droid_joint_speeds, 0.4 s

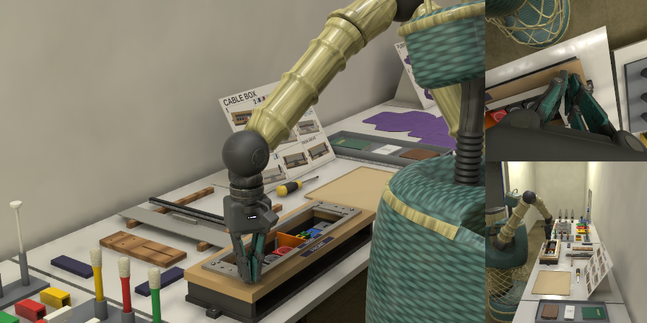R joints 148 -2 71 120 143 54 112, 354 231 94, -2 0 -100, 34 94 -1, 7. Torso joints 366. Base. Camera -620 964 698, 77 -57 -30, -60 -80 -2

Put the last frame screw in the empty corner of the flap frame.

[0.07, -0.03, -0.05, -0.01, 0.09, -0.05, 0.26, 1.00, 0.000, 0.000, 0.000, 0.000]
